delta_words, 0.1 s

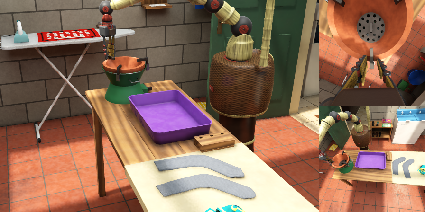R -298 691 2254, 1 100 -1, -63 0 -77, 30. Base. Camera 926, 0 42 91, 100 -1 0

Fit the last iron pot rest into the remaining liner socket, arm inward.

R up 37 away 1 tipaway 0 B500500500
